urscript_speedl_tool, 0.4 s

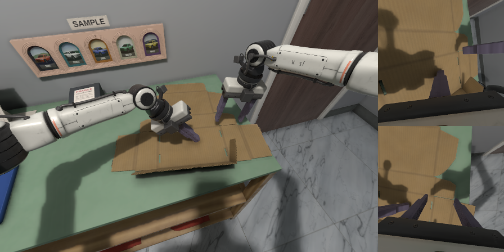R 155 481 446, -15 99 1, 98 14 11, 85. L 25 508 370, 58 81 7, 81 -59 8, 0. Base. Head -2 50. Camera 1284, 0 77 64, 100 0 0

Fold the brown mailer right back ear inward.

speedl(in_tool([0.047, 0.014, 0.019, -0.17, -0.05, 0.00]), a=5) # right
rq_move(87) # right
speedl(in_tool([0.000, 0.000, 0.000, 0.00, 0.00, 0.00]), a=5) # left
rq_move(254) # left
set_base([0.000, 0.000, 0.000])
set_head([0.00, 0.00])
